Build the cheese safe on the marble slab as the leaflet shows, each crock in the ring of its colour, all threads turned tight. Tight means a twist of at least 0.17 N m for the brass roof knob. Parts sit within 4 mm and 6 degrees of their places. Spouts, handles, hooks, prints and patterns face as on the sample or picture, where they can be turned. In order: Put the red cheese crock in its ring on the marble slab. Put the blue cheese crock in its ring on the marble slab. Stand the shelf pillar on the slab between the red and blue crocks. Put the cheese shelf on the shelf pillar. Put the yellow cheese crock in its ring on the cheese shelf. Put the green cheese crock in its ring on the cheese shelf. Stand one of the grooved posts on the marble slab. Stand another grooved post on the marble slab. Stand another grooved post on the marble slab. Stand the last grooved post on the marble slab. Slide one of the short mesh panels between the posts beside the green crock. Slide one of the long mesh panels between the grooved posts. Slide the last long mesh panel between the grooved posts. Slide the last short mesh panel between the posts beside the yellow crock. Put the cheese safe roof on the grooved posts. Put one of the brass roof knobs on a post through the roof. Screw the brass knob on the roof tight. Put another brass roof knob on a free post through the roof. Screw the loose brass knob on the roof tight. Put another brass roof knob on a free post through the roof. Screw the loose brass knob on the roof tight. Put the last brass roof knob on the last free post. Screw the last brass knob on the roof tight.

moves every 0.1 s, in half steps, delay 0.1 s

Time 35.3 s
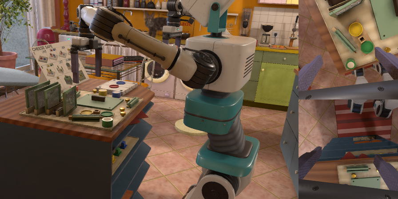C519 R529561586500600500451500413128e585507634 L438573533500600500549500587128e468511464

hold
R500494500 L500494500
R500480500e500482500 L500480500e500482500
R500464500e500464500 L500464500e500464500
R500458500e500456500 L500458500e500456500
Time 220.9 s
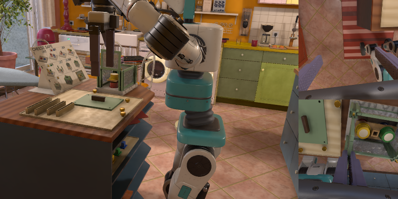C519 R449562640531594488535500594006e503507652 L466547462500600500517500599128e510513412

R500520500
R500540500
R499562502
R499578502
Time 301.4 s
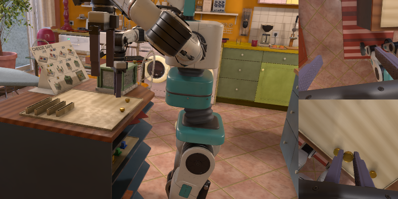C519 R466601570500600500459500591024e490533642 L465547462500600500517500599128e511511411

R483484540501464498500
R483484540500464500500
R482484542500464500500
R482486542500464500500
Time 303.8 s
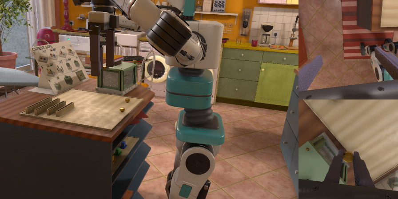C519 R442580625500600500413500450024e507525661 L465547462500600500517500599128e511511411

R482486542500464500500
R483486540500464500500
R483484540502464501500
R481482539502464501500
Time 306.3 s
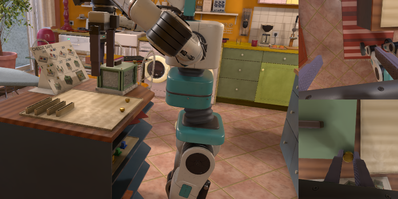C519 R432580647500600500449500414024e505526660 L466547462500600500517500599128e511511411

R500508500500606500500
R499508502498608499500
R500508503498608499500
R502508501500608500500
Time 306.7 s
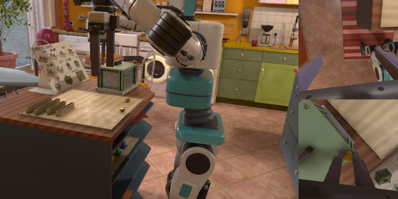C519 R432580647499600500404499473024e505526660 L466547462500600500517500599128e511511411

R502508501500608500500
R499508502498608499500
R499508502498608499500
R500508500500608500500
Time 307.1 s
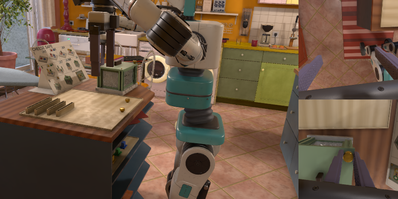C519 R432580647500600500421500561024e505526660 L466547462500600500517500599128e511511411

R502508501500608500500
R502508501500610500500e503494503
R502508501500610500500e503494503
R502508501498608499500e502504501
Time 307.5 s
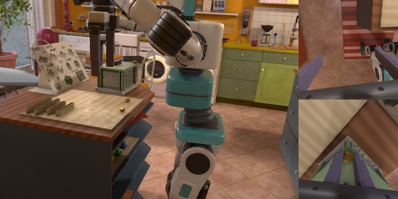C519 R432581647500600500491500600024e505526660 L466546462500600500517500599128e511511411

R500508500498608499500
R500508500500608500500
R500508500500608500500
R500508500500608500500
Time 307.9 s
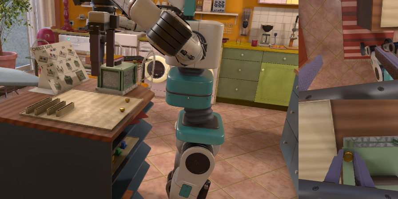C519 R432581647500600500559500581024e505526660 L466547462500600500517500599128e511511411

R500506500498608499500
R500506500498608499500
R500506500500608500500
R500506500500608500500
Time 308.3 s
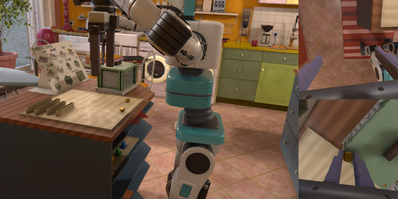C519 R432581648500600500599500512024e505527660 L466547462500600500517500599128e511511411

R500506500500608500500
R500506500500606500500
R500506500500590500500
R500506500500570500500e502496501
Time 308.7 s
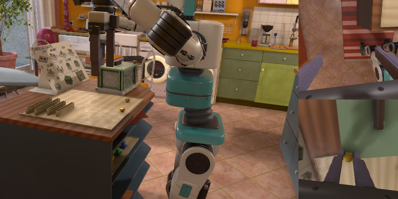C519 R432581647500600500572500430024e505527660 L466547462500600500517500599128e511511411

R499506502500540500500
R499506502500514500500
hold
hold
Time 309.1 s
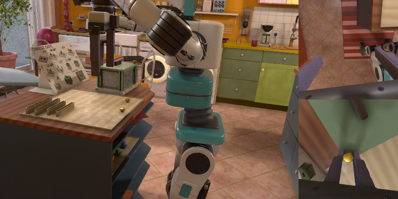C519 R432581647500600500552500415024e505527660 L466547462500600500517500599128e511511411

R500506500500486500510
R499506502500468500508
R499506502502438501500
R498506499502408501500
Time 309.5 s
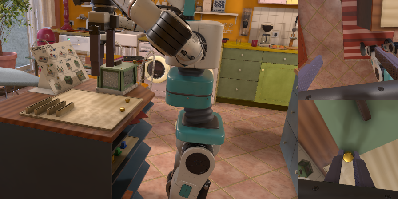C519 R432581648500600500566500425025e505527660 L466547462500600500517500599128e511511411

R500504500500396500500
R500500500500394500500
R500498500500394500500
R498500499500394500500
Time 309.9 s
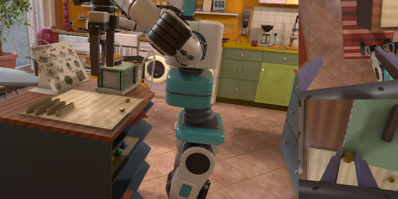C519 R432581648500600500600500495032e505527660 L465547462500600500517500599128e511511411

R498500499500394500500
R500500500502394501500
R502500501502394501500
R500500500500394500500
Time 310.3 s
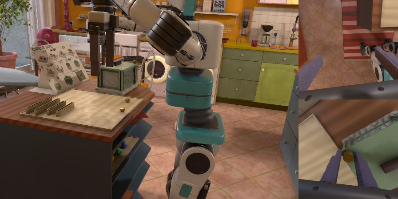C519 R432581647500600500579500561032e505527660 L465547462500600500517500599128e511511411

R500500500500394500500
R500500500500394500500
R500500500500394500500
R500500500500394500500
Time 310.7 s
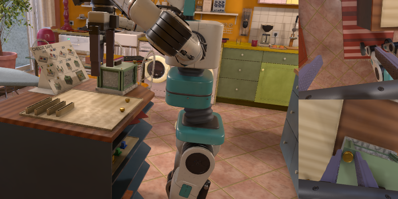C519 R432581648500600500499500600032e505527660 L465547462500600500517500599128e511511411

R500500500500394500500
R500500500500396500500
R500500500500396500500
R500500500500394500500
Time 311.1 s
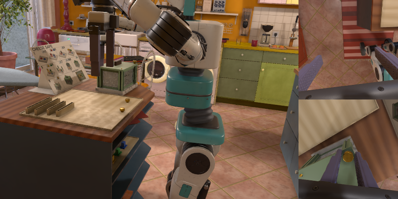C519 R432581647500600500435500576032e505527660 L465547462500600500517500599128e511511411

R500500500500394500500
R500500500500394500500
R500500500501394498500
R500500500501394498500
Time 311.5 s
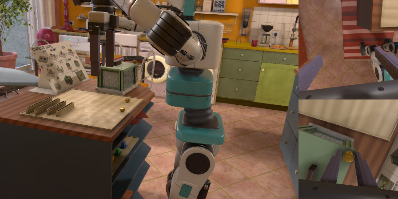C519 R432581647500600500400500494032e505527660 L465547462500600500517500599128e511511411

R500500500500394500500
R500500500500394500500e500492500
R500500500500394500500
R498500499500398500500
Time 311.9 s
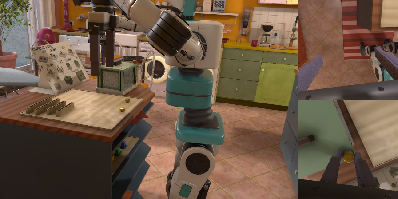C519 R432581648500600500436500423032e505526660 L465547462500600500517500599128e511511411

R500500500500412500500
R500500500500434500496
R500500500500484500500
R500500500500534500500
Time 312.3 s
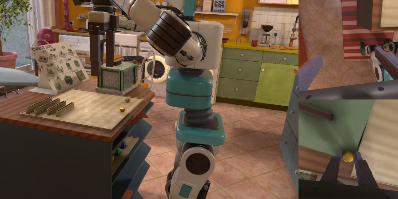C519 R432581647500600500487500401031e505526660 L465547462500600500517500599128e511511411

R500500500500572500496
R500500500500596500500
R500500500500606500496
R500500500500608500500
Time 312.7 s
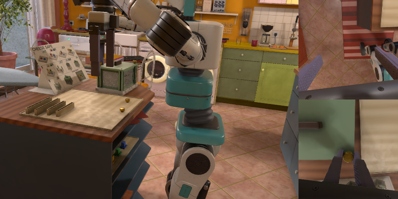C519 R432581647500600500434500425025e505526660 L465547462500600500517500599128e511511411

R500500500500606500496
R500500500500606500500
R500500500500608500500
R500500500500608500500
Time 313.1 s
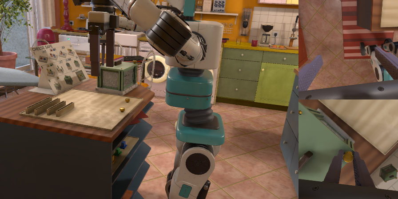C519 R432581647500600500400500497024e505527660 L465547462500600500517500599128e511511411

R500500500500606500500e500494500
R500500500500606500500
R500500500500608500500
R500500500500608500500
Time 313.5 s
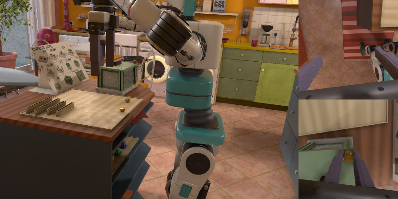C519 R432581647500600500430500571024e505526660 L465547462500600500517500599128e511511411

R500500500500606500500
R500500500500606500500
R500500500502608501500
R500500500502608501500
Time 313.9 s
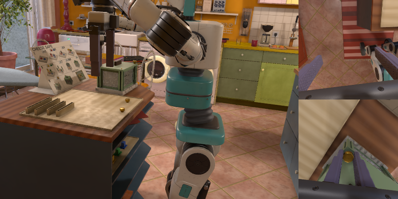C519 R432581647500600500504500600024e505527660 L465547462500600500517500599128e511511411

R499500502500606500500
R499500502500606500500
R500500500500608500500
R502500501500608500500
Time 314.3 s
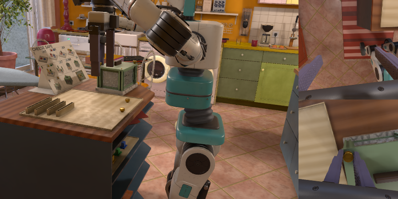C519 R432581647500600500569500572024e505527660 L465547462500600500517500599128e511511411

R502500501500606500500
R500500500500606500500e502496501
R500500500500608500500
R500500500500608500500
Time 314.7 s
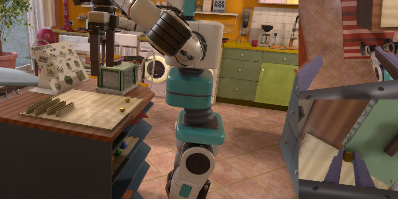C519 R432581647500600500599500488024e505527660 L465546462500600500517500599128e511511411

R500500500500606500500
R500500500500602500510
R500500500500574500507
R500500500500544500500
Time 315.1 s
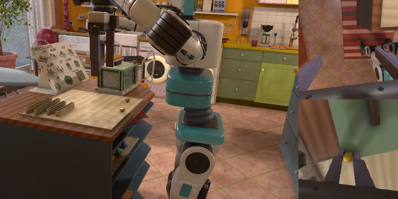C519 R432581647500600500563500422024e505527660 L465547462500600500517500599128e511511411

R500500500500520500500
hold
hold
hold
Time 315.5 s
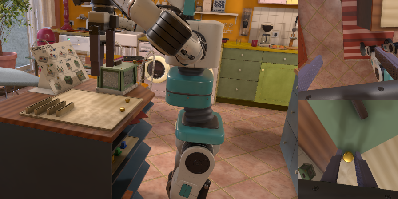C519 R432581647500600500552500415031e505527660 L465547462500600500517500599128e511511411

hold
R500500500500486500500
R500498500500468500500
R500498500500438500500
R500500500500410500500
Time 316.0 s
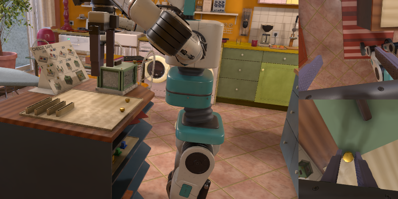C519 R432581648500600500562500421031e505527660 L465547462500600500517500599128e511511411

R500500500502396501500
R498500499502394501500
R500500500500394500500
R500500500500394500500
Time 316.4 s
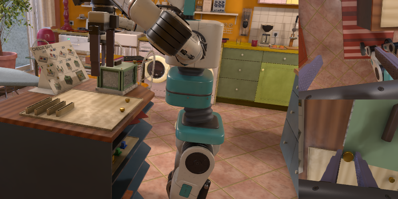C519 R432581647500600500599500484031e505527660 L465547462500600500517500599128e511511411

R500500500500394500500
R500500500500394500500
R500500500500394500500
R500500500502394501500
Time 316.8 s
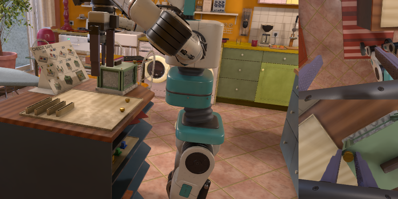C519 R432581647500600500573500569031e505527660 L465547462500600500517500599128e511511411

R500500500502394501500
R500500500500394500500
R500500500500394500500
R500500500500394500500
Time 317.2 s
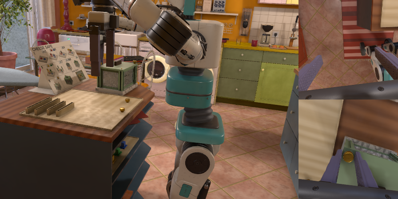C519 R432581647500600500500500600031e505527660 L465547462500600500517500599128e511511411

R500500500500394500500
R500500500500394500500e500490500
R500500500500394500500
R499500502500394500500
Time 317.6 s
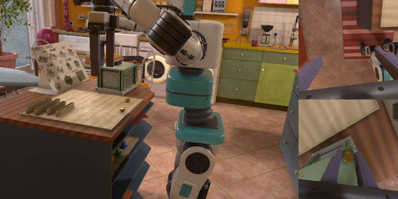C519 R432581647500600500427500568031e505526660 L465547462500600500517500599128e511511411

R500500500500394500500
R500500500500394500500
R500500500500394500500
R500500500500394500500
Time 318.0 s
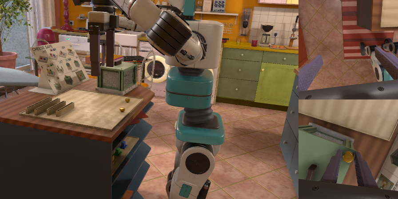C519 R432581648500600500400500494031e505526660 L465547462500600500517500599128e511511411

R500500500500394500500
R500500500500396500500
R500500500500396500500
R500500500502396501500
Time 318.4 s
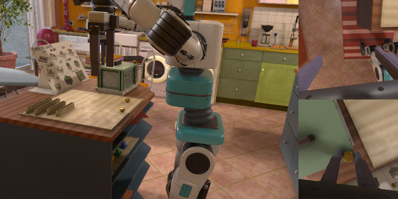C519 R432581648500600499436500424031e505526660 L465547462500600500517500599128e511511411

R500500500502410501500
R500500500501436498496
R500500500501484498500
R498500499500534500500
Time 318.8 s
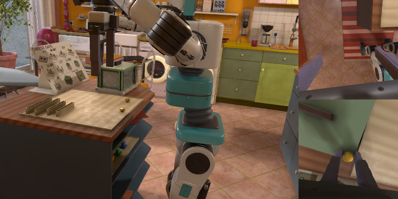C519 R432581648500600500487500401031e505526660 L465547462500600500517500599128e511511411

R500500500500572500500
R500500500500596500496
R500500500500606500500
R500500500500606500496
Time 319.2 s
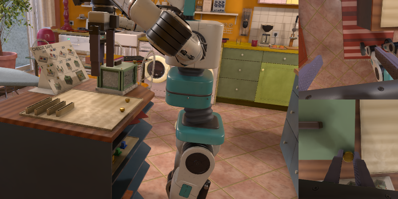C519 R432581647500600500434500425025e505526660 L465547462500600500517500599128e511511411

R500500500500606500500
R500500500499608502500e503494503
R500500500499608502500
R500500500500606500500
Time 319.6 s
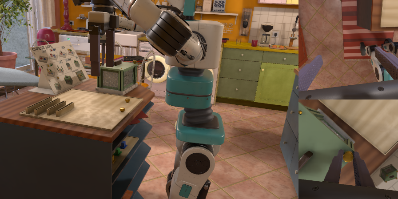C519 R432581647500600500401500487024e505526660 L465547462500600500517500599128e511511411

R500500500500606500500
R500500500502608501500
R500500500502608501500
R499500502500606500500
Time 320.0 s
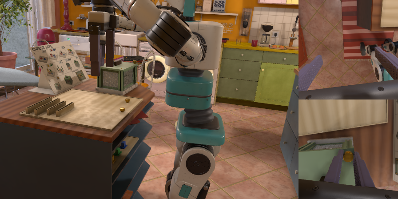C519 R432581647500600500430500571024e505526660 L465547462500600500517500599128e511511411

R499500502500606500500
R500500500502608501500
R500500500502608501500
R499500502500606500500
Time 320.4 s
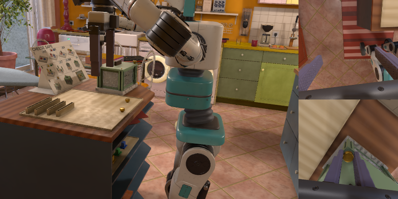C519 R432581647500600500504500600024e505527660 L465547462500600500517500599128e511511411

R499500502500606500500
R500500500503608500500
R500500500503608500500
R502500501500606500500
